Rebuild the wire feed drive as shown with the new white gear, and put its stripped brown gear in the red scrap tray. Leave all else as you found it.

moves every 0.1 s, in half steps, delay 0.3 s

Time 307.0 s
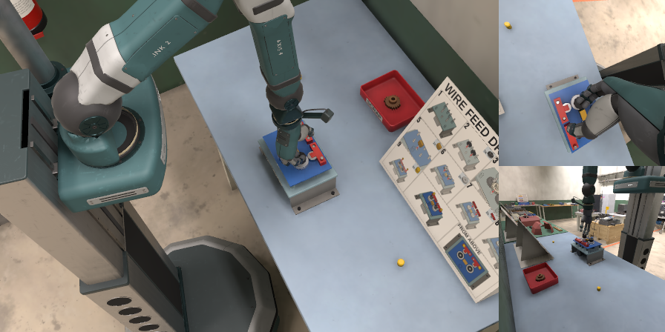C559 R499779427538580546449560438049t515518624i525582626m507582627e476633417

R489502500501372498500i500500499m500498499
R492502499501374498500i500498499m500492498
R491502496500374500500i500496499m500491498
R491500494500374500500i499493500m500493499
R491500494500372500500i499493500
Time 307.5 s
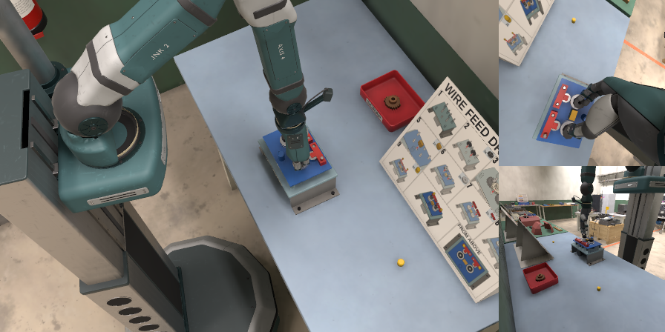C559 R495779428483580558522560423052t515518624i525586626m507583626e478633414

R494500493500372500500i499494500
R497500490500374500500
R500500489500374500500
R502500490500374500500
R502502490500374500500
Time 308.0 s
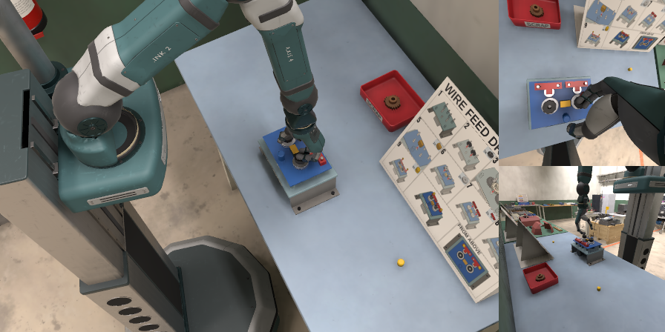C559 R491779425442580517577560478044t515518624i524577625m507577625e478633413

R504502491500376500500
R507502492500374500500
R509502493500374500500
R509502495500374500500
R510502497500374500500
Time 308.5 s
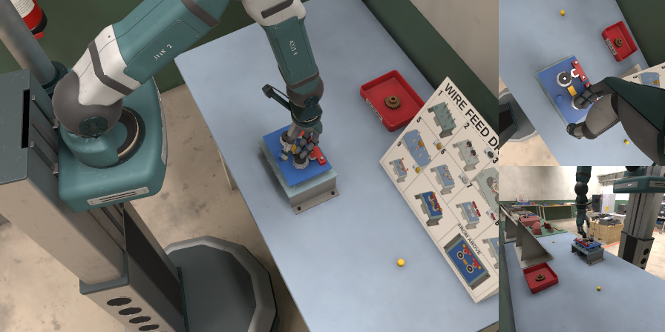C559 R493779420464580451547560564044t515518624i524576625m507577625e478635416

R510500502500374500500
R509500504500374500500
R507502505500374500500
R506502507500374500500
R505502509500374500500
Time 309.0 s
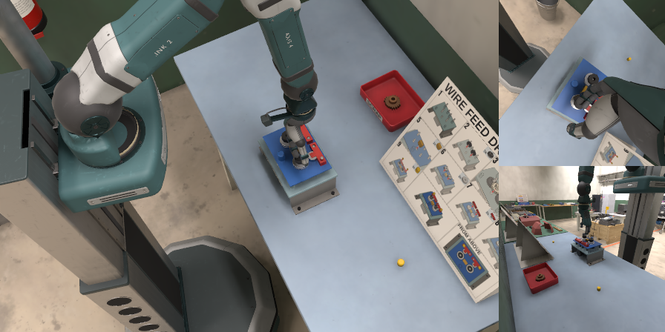C559 R498779419528580447463560571044t515518624i524576625m507577625e477634420

R505502509500382500500
R502502505500422500500
R501500503500468500500
hold
hold
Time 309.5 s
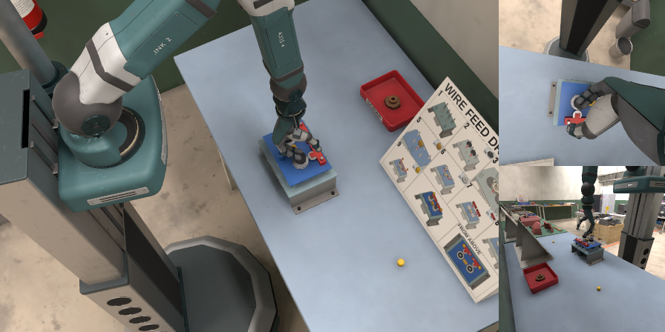C559 R500780423560580492421560511044t515518624i524576625m507577625e476634421

R501512498
R501520498500510500500
R500518496500550500500
R503512493500594500500i500504501
R501510492500620500500m500505502
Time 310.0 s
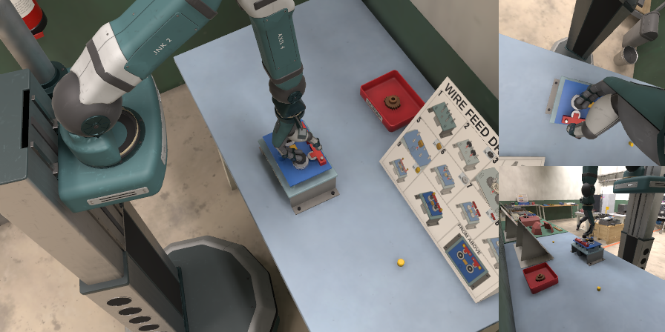C559 R500781423560580494420560508041t515518624i523573625m506573624e477635421

R499510491500628500500i501507501m500507502
R497510490501628498500i501508501
R497510492501628498500i501509501m500509502
R494510493500628500500i501510501m500509503
R493510495500628500500i502511501m500510503
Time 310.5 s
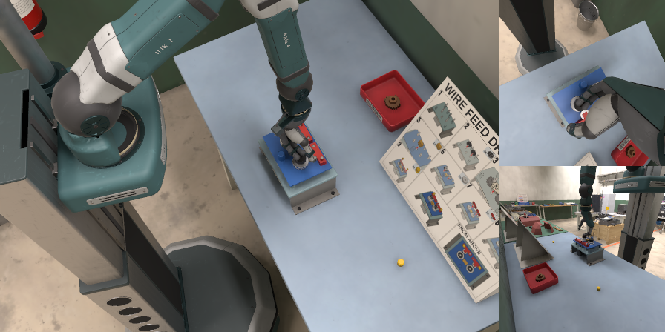C559 R498781420534580451453560565039t515518624i523571625m506572624e477636421

R493510497500628500500
R492512499500628500500i502511501m500511503
R491512501500628500500i502512501
R492512503499628502500m500512503
R493512506499628502500i502513501
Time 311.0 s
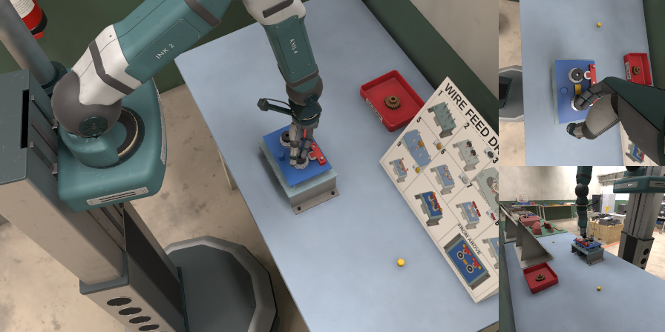C559 R494781420472580447538560570040t515518624i523573625m506573624e479637418

R494512509499628502500i502514501m500513503
R496512509499630502500
R498512510499630504500i502515501m500514503
R501512509499628504500
R503512510499626502500i502516501m500515503
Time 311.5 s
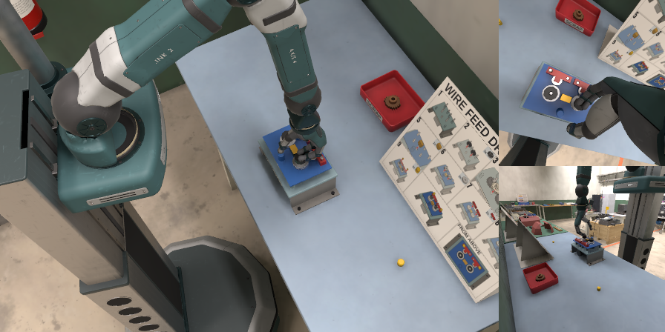C559 R492781424441581509580559488041t515518624i523574625m506574624e480636413

R505512509499628502500
R506514507499628502500i503516501m501515503
R507514505499628502500i503516501
R508514501499628502500m501515503
R509514499499628502500i503516501
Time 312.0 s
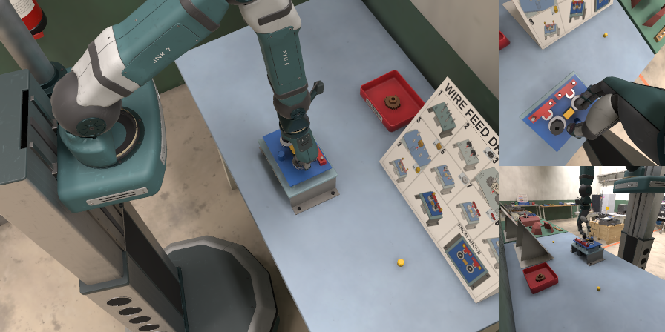C559 R494781428476580555532560427042t515518624i523575625m506575625e479635413

R509512499499620502500
R505502498500578500500i503517500
R503492499500524500500
R496492500500458500500
R491498501500406500500i502510499m500507500
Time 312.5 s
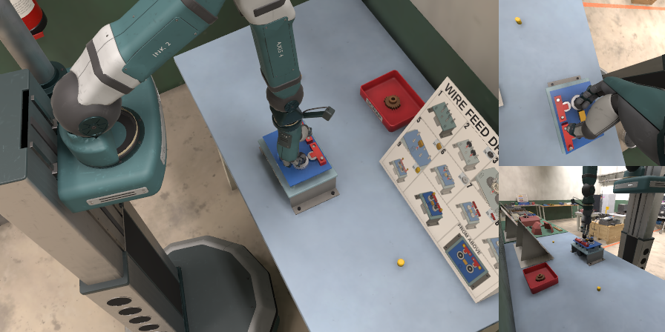C559 R499780427536580548451560436044t515518624i524576626m507577626e477634417

R489502500501380498500i501504499m499502500
R491502501501374498500i500501500m499499500
R492502499500372500500i500499500m500497499
R493502497500372500500i499496500m500495499
R491502494500372500500i499495500m500492498
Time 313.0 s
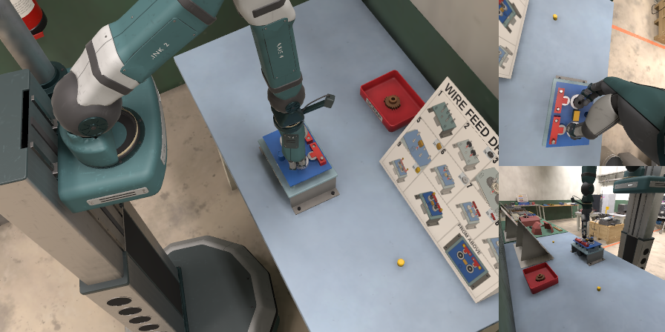C559 R496779428504580560495560420054t515518624i526587626m506586627e477633415

R491502494500374500500i499493500m500493499
R494500493500374500500i499493500
R497500490500374500500
R498500488500372500500
R500502489500374500500
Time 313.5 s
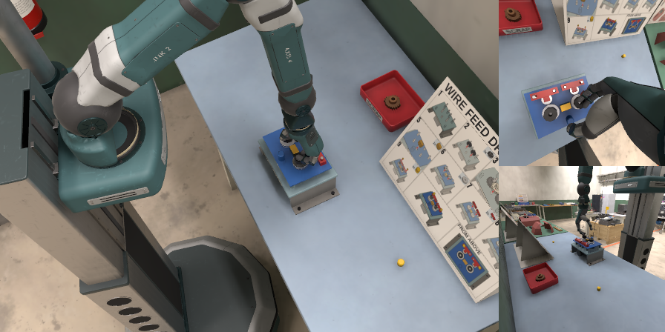C559 R492779426444580524573560469046t515518624i524579626m506577626e479634413

R502502490500374500500
R506502491500374500500
R507500492500374500500
R509500493500374500500
R510500495500374500500
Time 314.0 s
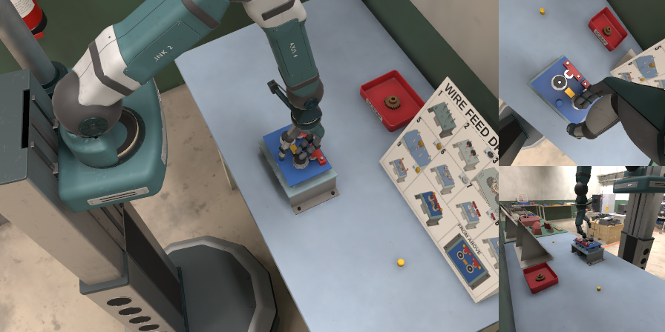C559 R492779421450580466566560545044t515518624i524577626m506577626e479635415

R510502497500374500500
R508502501500374500500
R509502504500374500500
R509502506500374500500
R508502507500374500500
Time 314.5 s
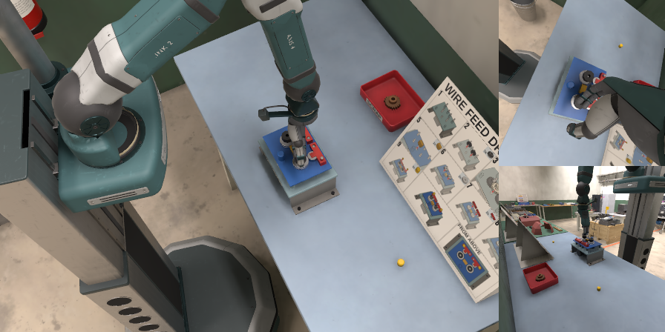C559 R496779419509580440488560579044t515518624i524577626m506577626e477635419

R505502509500374500500
R503502508500382500500
R502502505500422500500
hold
hold
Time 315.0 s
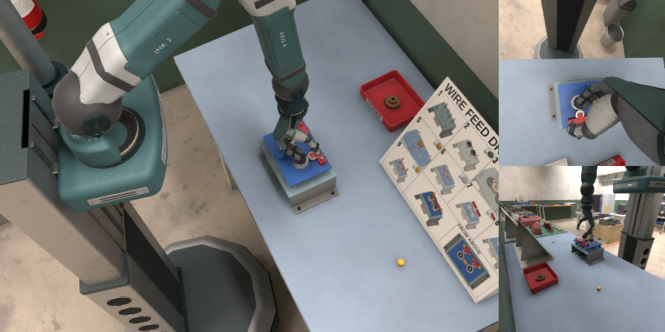C559 R500780423559580487422560518044t515518624i524577626m506577626e476634421

hold
R500510500500500500500
R498518499500508500500
R500516496500548500500
R503512493500594500500
R501510492500620500500i501506500m501505501
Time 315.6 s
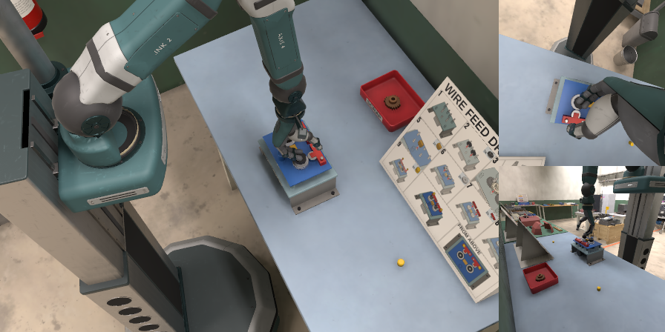C559 R500781423560580495420560506043t515518624i524575625m506576625e476635421

R500510489501628498500i501507501m501507502
R497510490501630498500i501508501
R495510491500628500500i501509501m501508502
R492510493500628500500i501510501m501509502
R491510494500628500500m500510503
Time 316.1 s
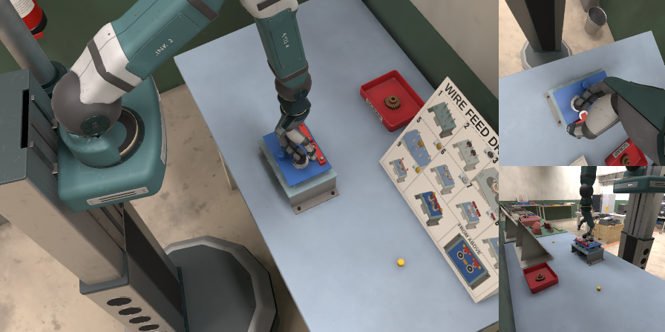C559 R498782421540580455446560559039t515518624i523572624m506572624e477636421

R491510496500628500500i501511501
R489510500499628502500i501512501m500510503
R490512503499628502500m501511503
R491512505499628502500i502513501
R493512508499628502500m501512503
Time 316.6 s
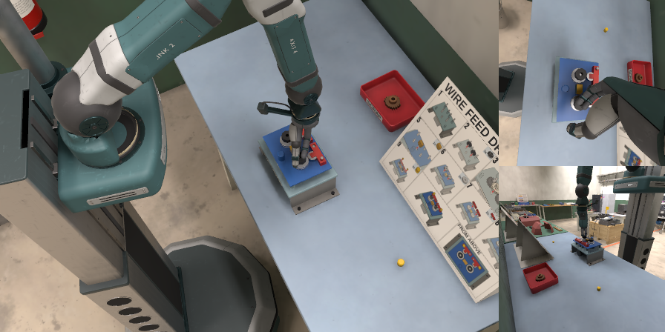C559 R494781420478580444530560574040t515518624i523573625m506573624e479637418

R494512509499628502500i502514501m501513503
R496512509499628502500i502515502m501513504
R498512510499628502500m501514504
R500512511499628502500i502516501
R502514512499628504500m501514503
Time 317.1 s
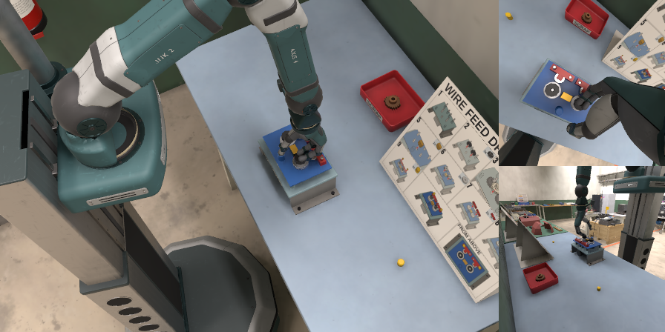C559 R492781423441580496580559506041t515518624i523573625m506573624e480636414

R505514510500628504500i503516500
R507514509499628502500i503516500m501514502
R506516507499628502500
R506518507499628502500
R505518504499628502500m500510503
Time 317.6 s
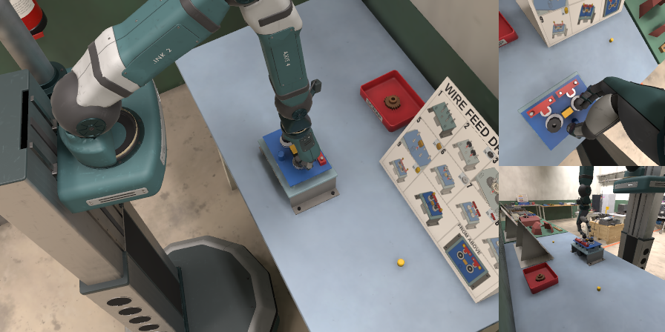C559 R494781427476580555533560427044t515518624i524576626m507577625e479635414

R505516504500620500500
R503504503500578500500m499509503
R500494504501528498500
R495494507504466491500i500511500m498507502
R491498507504420480500i500507500m498504501
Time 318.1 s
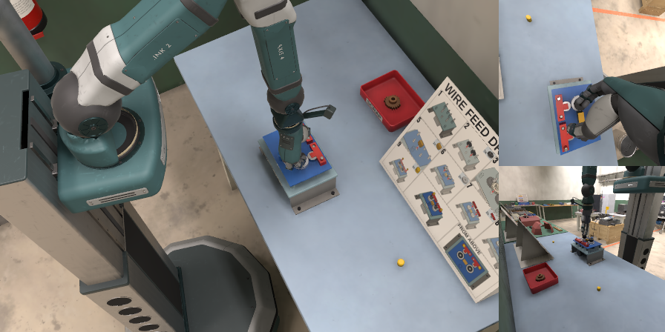C559 R499780427536580548452560436045t515518624i525577626m508579625e477634417

R490502505502394473500i499503500m499501500
R491504505497390469500i499500500m499499500
R493506506491390468500i500498500m500498500
R491506505487392467500i500496500m501498499
R490506503482392465500i500492499m501499499
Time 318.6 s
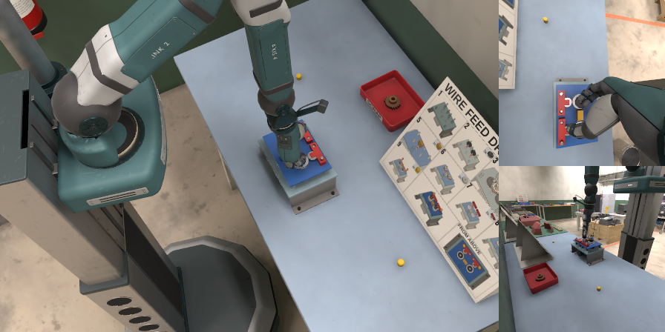C559 R496779428517576563497564423052t515518624i524586626m506583627e478633415

R491506501477394465500i500493499m501498499
R494506500473396464500i500495500m500498499
R496506500470398462500m500498499
R496506499465400463500
R497508497461400461500m500499500
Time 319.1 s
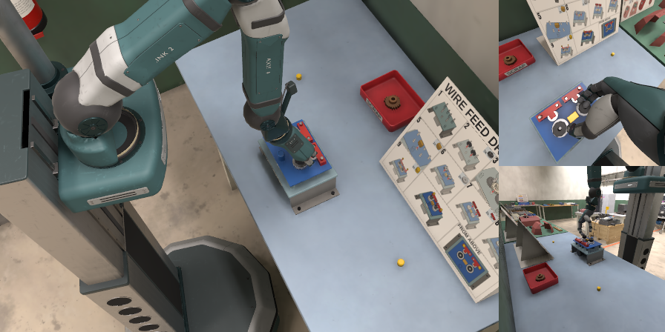C559 R493780428485584553571546447046t515518624i524579625m506579626e480636414

R501508496458404460500
R501508496454406458500
R503506497450406457500
R503504497452414458500
R503502499468446472500
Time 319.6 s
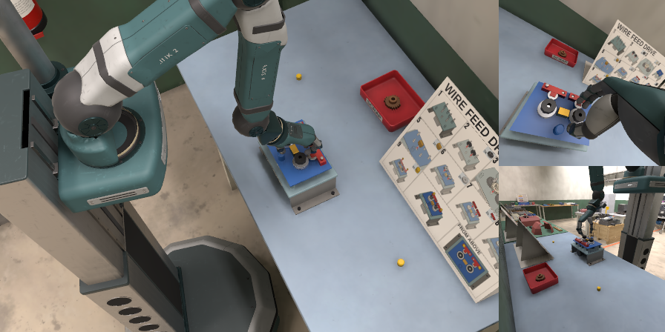C559 R493783426489599507598510519044t515518624i524577626m506577625e481640416

R503502499487480489500
hold
hold
R499510502
R497520501
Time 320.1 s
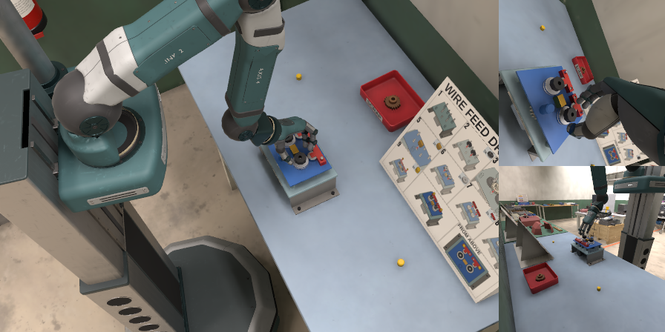C559 R495783424521595478573500568044t515518624i524577626m506577625e483645419

R498526499
R498524499
R500516500500500500500
hold
hold
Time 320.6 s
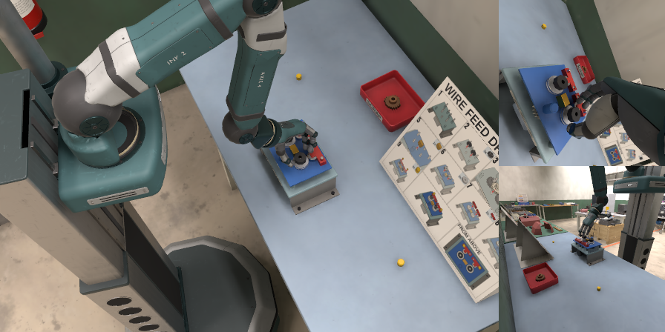C559 R495786424521595478573500568044t515518624i524577626m506577625e484649420

Rt500504500i500494500m500495500
hold
Ri500494500m500495500
Rt500503500i500494500m500495500
Rt500503500i500494500m500495500
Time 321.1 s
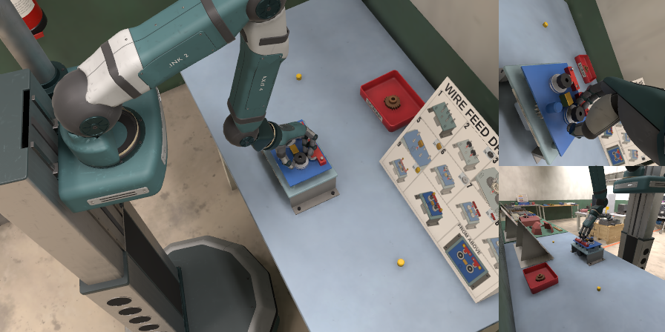C559 R495789424521595478573500568037t515520624i524572626m506573625e485651420

Rt500503500i500494500m500495500
Rt500504500i500494500m500495500
Ri500499500m500497500
Rt500504500m500500499
Rt500505499i499494498m500496498
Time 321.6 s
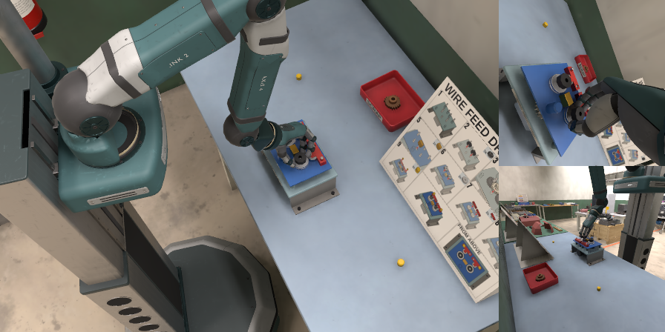C559 R495788424521595478573500568027t515524624i524566626m506567626e485651420

Rt501517495i498486496m500489496
Rt503527490i497481494m499484494
Rt503531488i497480493m499483493
Rt504533487i496480493
Rm500484493
hold
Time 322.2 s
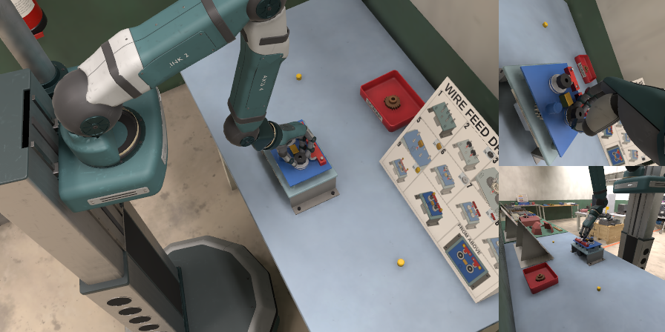C559 R495789424521595478573500568020t515528624i525563626m505564625e485651420

hold
R501500498501504503500
R501500498505508504500
R501498496510516508500
R501498496513524511500
R504498495516528513500
R502498494517530511500
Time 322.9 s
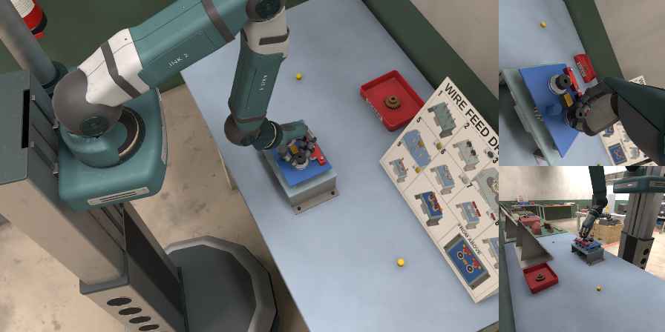C559 R495789424518596479576500565021t514528624i524563626m506564625e484651420

R503498493517532511500
R503498493520532510500t509533486i497482493m499483492
R503500493520532510500
R501500492520532508500
R501498492520532508500
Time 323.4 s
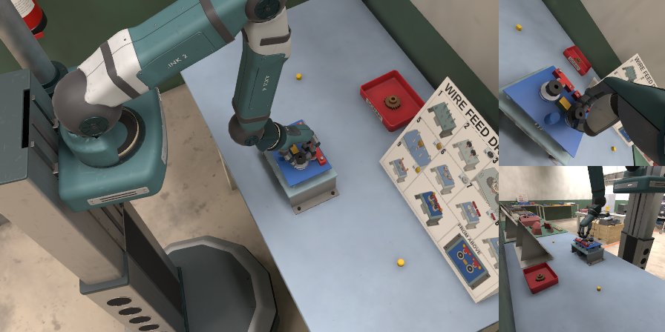C559 R495788424504600491589500545020t511528624i524562626m506565625e485649418

R501500492519532505500t512533486
R501500492521532506500
R499500491522532504500
R499500491523532502500t514532486i496482492m499481492
R499500491523532502500
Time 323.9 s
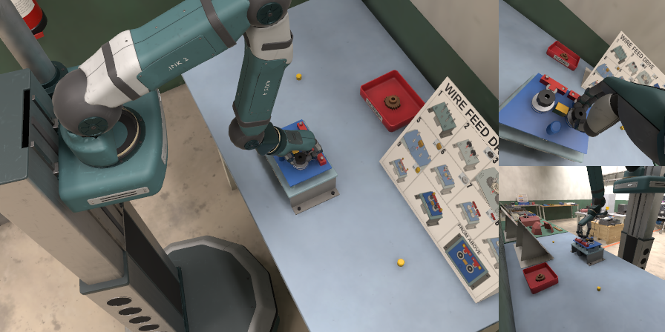C559 R496789424499600508598500520020t509529623i524561626m506565625e486650416

R500500489522530500500
R498500488522528500500
R498500488517522500500
R498500488511516500500
Rt512532486i497483493
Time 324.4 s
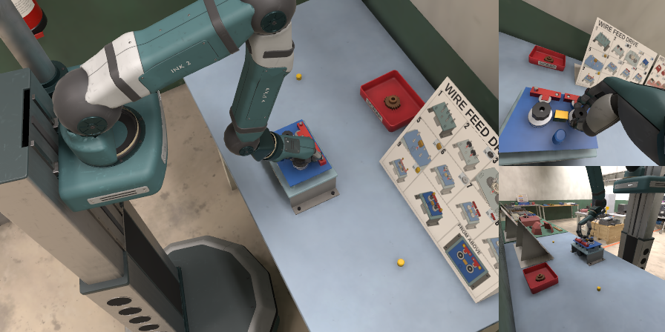C559 R496789424502596527600499494020t513529623i524561625m505566625e487653414

hold
R498500493502504501500
hold
hold
Rt509525491i497486495m501486495
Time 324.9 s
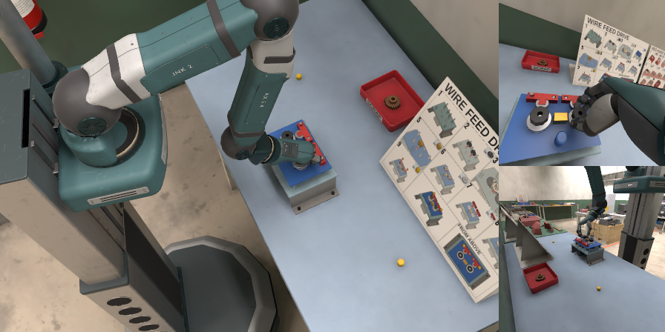C559 R496789424505594533599500486020t513529623i525561626m505566625e488655414

Rt503509498i499495499m500495499
R498500495t500499500i500501500m499501500
Rt500497500i499503500m499503500
Rt500495500i499505500m499505500
Rt501488500i500514499m500513500
Rt501491500i499515498m501514500
Rt502495501i499509499m502505501
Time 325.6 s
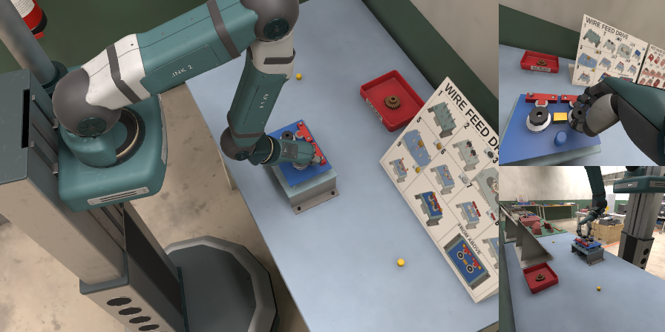C559 R496788424505594533599500485024t513527624i526564626m505568625e488656413

Ri499501500m501498501
hold
Rm500498500
hold
hold
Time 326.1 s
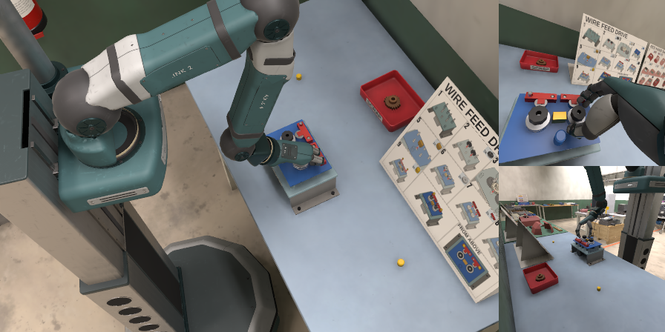C559 R495789423505594533599500485046t515517624i524578625m506578626e488656413

R500480500
R503462497t500505500i500495500m500494500
R515460484496502500500
R530470469492502499500t500505500i500495500m500494500
R547482452490504498500t500505500i500495500m500496500
R558492441487506499500t500503499i500499500m500498499
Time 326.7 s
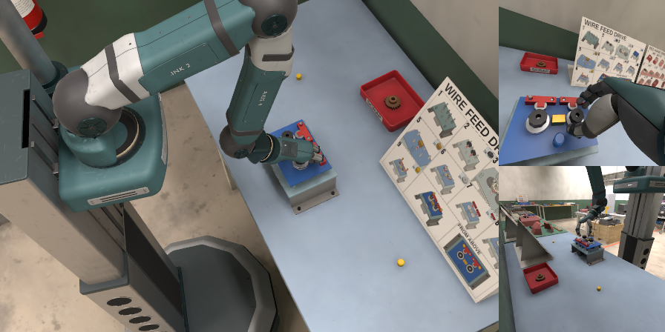C559 R496784423505594533599500485040t515519625i524574625m506574626e487649412

R562498436486504499500t501514497i499493499m500492498
R562500434486502499500t500506499i499498500m500497499
R562500434485502500500t501514497i499493499m500493498
R563502432487502501500t499494501i500502500m500503501
R564508431487502501500
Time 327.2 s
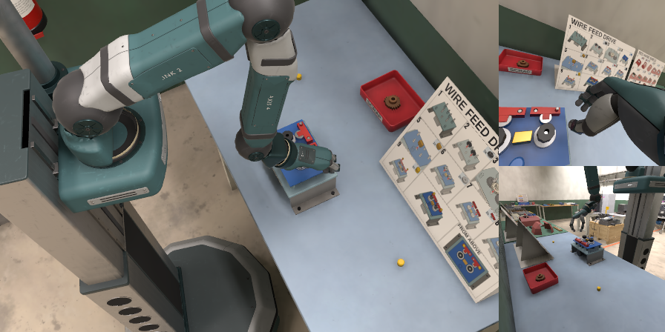C559 R507781411507597524598498482026t516527624i524569625m506567625e487644402

R564518431487502499500t499491502i501503501
R564528431489502500500
R564538431489502500500
R564542431491502501500
R561544432491502501500
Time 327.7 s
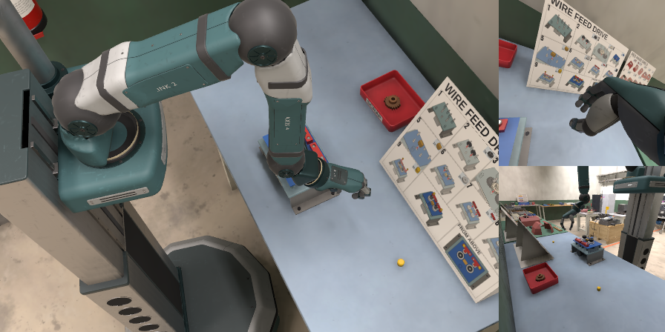C559 R523783394506599513598496480025t515527624i523568625m506567625e487644389

R561544432491502501500
R561546432491502501500
R557548436491500501500
R550550444493500502500
R532546463496500500500
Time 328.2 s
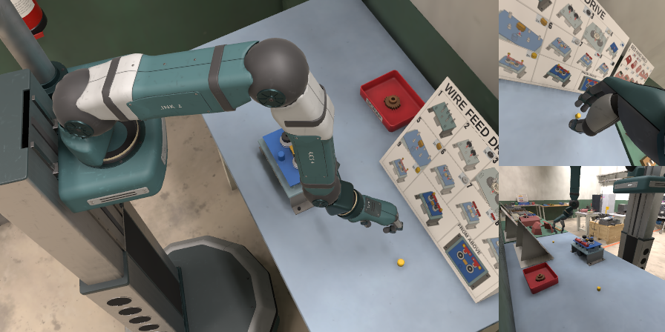C559 R541795375505600504598496479027t515526624i524568626m506567625e491659378

R513536484
R502520494
hold
hold
hold
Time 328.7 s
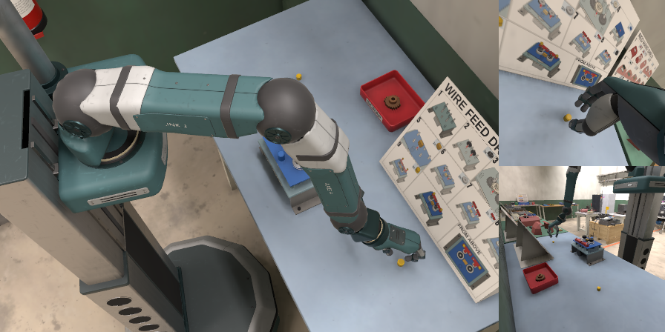C559 R549805365504600500598496479027t515526624i524568626m506567625e492670374

R500500500
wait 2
R503506499
R504514500
R508526497
R510536497
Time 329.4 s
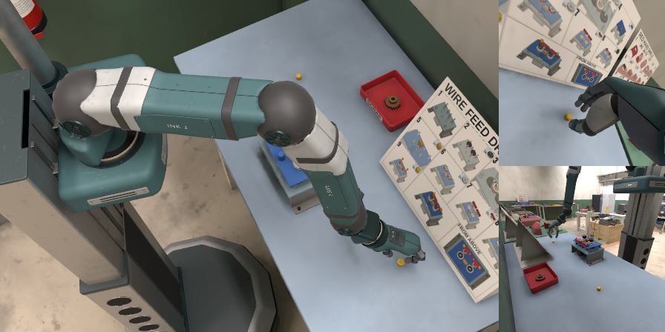C559 R549806365504600499598496479027t515526624i524568626m506567625e492671373

R508542497
R503540499
R500526500
R500510500
hold
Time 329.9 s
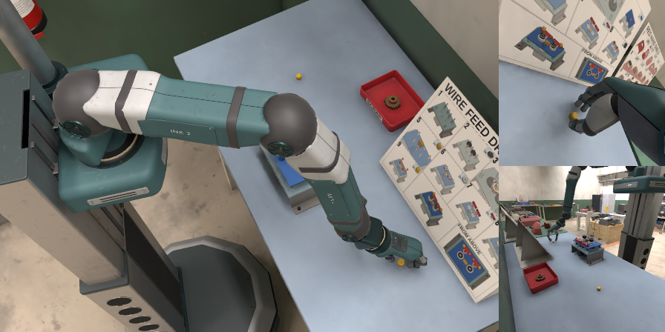C559 R551814365504600499598496479027t515526624i524568626m506567625e492678373

Rt500506500i500494500m500495500
hold
Ri500494500m500495500
Rt500505500i500494500m500495500
Rt500505500i500494500m500495500
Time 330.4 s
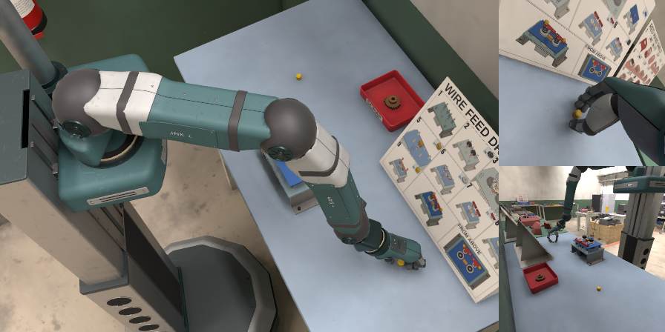C559 R551816365504600499598496479020t515529625i524563626m506564625e492682373

Rt500505500i500494500m500495500
Ri500493500m500495500
Rt501505499i499497499m500499499
Rt501512496i498495497m500497497
Rt502518493i498494496m500494496
